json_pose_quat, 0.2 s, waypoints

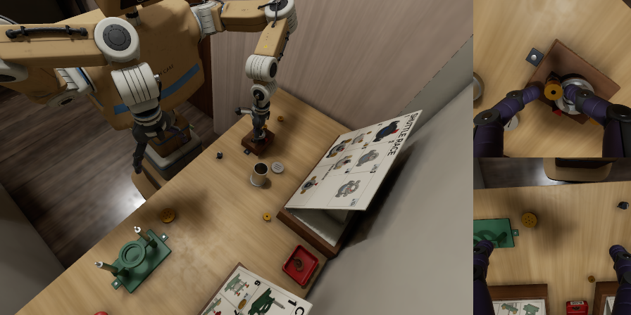R 368 -176 285, 0 0 -100, 0 100 0, 126, tips 0 -74 146, 0 74 147. L 406 188 86, 1 0 -100, -67 74 0, 26, tips 0 22 146, 0 -21 147. Base. Camera 736 -299 832, -35 41 -85, 70 71 6
{"right": {"position": [0.368, -0.176, 0.285], "rotation": [0.001, 0.000, -1.000, 0.001], "gripper": 0.126, "thumb": [0.000, -0.074, 0.146], "index": [0.000, 0.074, 0.147]}, "left": {"position": [0.406, 0.188, 0.086], "rotation": [0.003, -0.361, 0.932, -0.001], "gripper": 0.026, "thumb": [0.000, 0.022, 0.146], "index": [0.000, -0.021, 0.147]}, "base": [0.000, 0.000, 0.000]}

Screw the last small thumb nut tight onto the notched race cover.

{"right": {"rotation": [0.001, 0.000, -1.000, 0.000]}, "left": {"position": [0.406, 0.188, 0.085], "rotation": [0.002, -0.568, 0.823, -0.001]}}
